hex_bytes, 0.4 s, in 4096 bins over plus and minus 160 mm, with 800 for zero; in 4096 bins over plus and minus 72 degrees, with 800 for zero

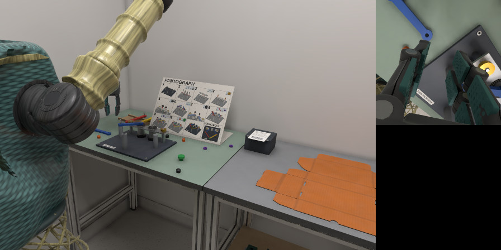R -366 432 1366, 0 100 -1, 100 0 6, 34. Base. Camera 563, 1 34 94, 100 -3 0

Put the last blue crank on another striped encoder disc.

9425D499C7F28003D6B19800800800
